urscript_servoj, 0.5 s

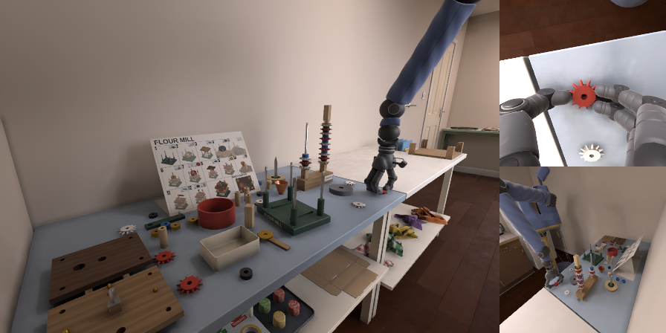R joints 68 132 -139 105 -24 0 43, -151 -800 6, 0 0 -100, 97 24 0, 36, tips 0 -30 159, 15 28 160, -15 28 160. Torso joints 797. Base. Camera 608 9 376, -19 -95 -25, -98 20 -1
servoj([1.1887, 2.2954, -2.4254, 1.8407, -0.4124, -0.0016, 0.7523])
rq_move(195)
set_thumb([0.000, -0.030, 0.159])
set_index([0.015, 0.028, 0.160])
set_middle([-0.015, 0.028, 0.160])
set_torso([0.797])
set_base([0.000, 0.000, 0.0000])

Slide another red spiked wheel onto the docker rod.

servoj([1.1497, 2.3243, -2.3686, 1.8713, -0.4409, 0.0076, 0.7531])
rq_move(220)
set_thumb([0.000, -0.027, 0.158])
set_index([0.015, 0.026, 0.159])
set_middle([-0.015, 0.026, 0.160])
set_base([0.000, 0.000, -0.0002])
